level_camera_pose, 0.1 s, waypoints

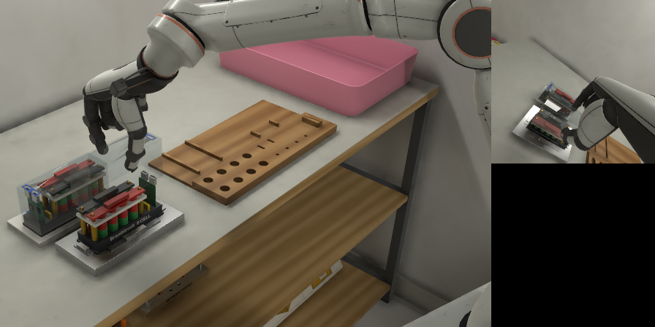R -199 644 1032, -2 100 2, -77 -3 64, 31, tips 22 30 176, 21 103 178, 9 63 89, -15 61 80, -31 59 72. Camera 1604, 2 54 84, 100 -4 0
R450661508498600502423497564031t500500500i500500500m500500500r500500500l500500500

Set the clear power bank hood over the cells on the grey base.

R450662508498600501424498564016t501518496i502481496m500499500r500501500l501500501
